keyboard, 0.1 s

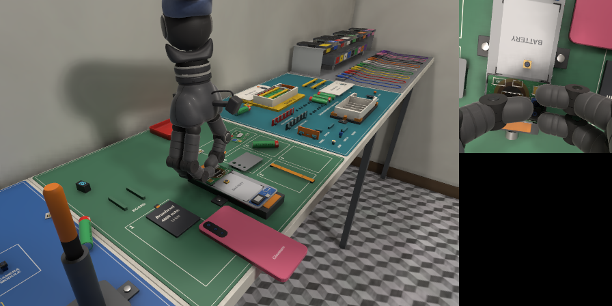R -43 314 486, 9 99 -5, -54 0 -84, 2, tips 0 -14 159, 15 9 159, -15 13 161. Base. Camera 349, 0 49 87, 100 -1 0

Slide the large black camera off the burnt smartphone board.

> d13 s9 x2
